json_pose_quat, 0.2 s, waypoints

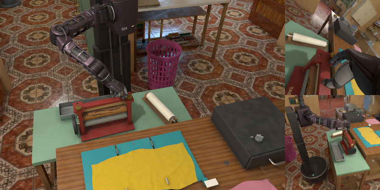R 490 -304 219, 1 1 -100, 70 71 1, 42, tips 13 11 104, 20 67 105, 5 63 104, -8 34 55, -18 33 50. Base. Camera 1332 -777 1080, -60 45 -66, 58 81 2
{"arm": {"position": [0.490, -0.304, 0.219], "rotation": [0.002, 0.380, 0.925, 0.005], "gripper": 0.042, "thumb": [0.013, 0.011, 0.104], "index": [0.020, 0.067, 0.105], "middle": [0.005, 0.063, 0.104], "ring": [-0.008, 0.034, 0.055], "little": [-0.018, 0.033, 0.050]}, "base": [0.000, 0.000, 0.000]}

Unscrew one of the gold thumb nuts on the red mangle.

{"arm": {"position": [0.516, -0.300, 0.218], "rotation": [0.002, 0.381, 0.925, 0.003], "gripper": 0.043, "index": [0.020, 0.068, 0.105], "middle": [0.005, 0.066, 0.105], "little": [-0.018, 0.033, 0.049]}}
